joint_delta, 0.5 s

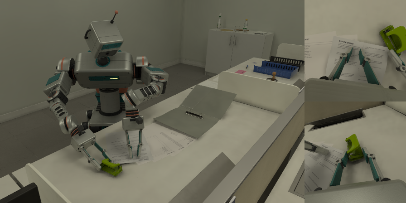R joints 117 -3 -63 31 -100 39 -43, 999 75 25, 60 67 -44, 74 -67 -2, 52. L joints 131 16 -80 49 -140 97 14, 935 218 22, 38 5 -92, 18 -98 3, 28. Torso joints 55. Camera 1904 246 728, -91 5 -41, 6 100 0

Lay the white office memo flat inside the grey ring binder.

R504515504497503504483490 L493496490490493499498498 T498
